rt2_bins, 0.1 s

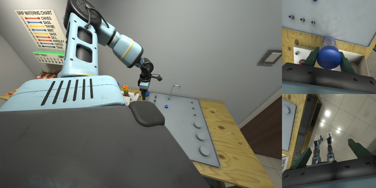R 325 -168 348, 0 0 -100, 0 -100 0, 110. L 340 516 195, 1 0 -100, -62 -79 -1, 57. Base. Head 66 39. Camera 114 78 609, 32 71 -63, 91 -41 0

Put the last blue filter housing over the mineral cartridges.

0 128 128 128 128 128 128 0 122 144 135 128 128 137 142 128 128 128 128 128
